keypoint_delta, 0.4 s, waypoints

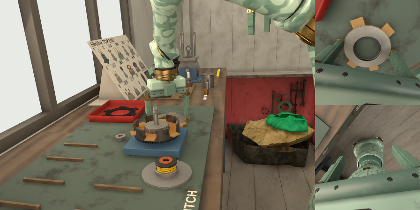R 365 58 1002, 0 100 0, 72 0 69, 110. L 12 288 794, -1 100 0, 97 1 26, 110. Base. Camera 1081, -2 30 95, 100 7 0

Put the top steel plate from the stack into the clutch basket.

R500500500 L500501500487500497512500503 B500500500
